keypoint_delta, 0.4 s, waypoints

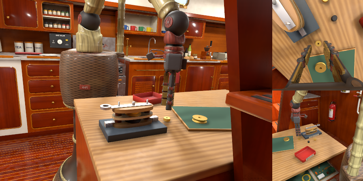R 131 208 655, 0 100 -1, 7 1 100, 40. Base. Camera 285, 1 25 97, 100 -6 0

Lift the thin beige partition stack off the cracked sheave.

R452412469515501465482501537 B500500500
